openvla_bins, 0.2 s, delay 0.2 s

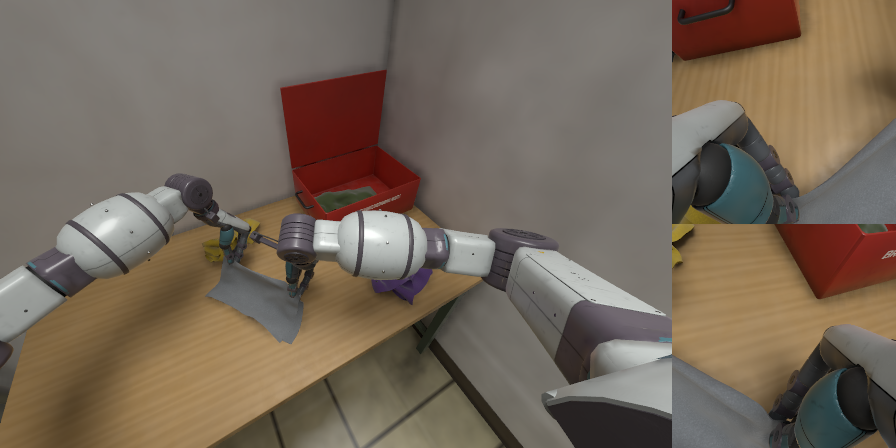R -114 180 733, -25 88 41, 32 -33 89, 0, tips 21 44 154, 31 61 155, 5 60 154. L -318 103 808, -15 92 36, -56 22 -80, 0, tips 22 -47 154, 29 -64 155, 7 -60 154. Base. Head -12 45. Camera 1545, 0 -71 -71

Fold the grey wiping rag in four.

133 128 140 125 127 128 0 128 128 128 128 128 128 128 128 128 132 128 140 125 127 129 0 128 128 128 128 128 128 128 128 128 128 128 128 128 128
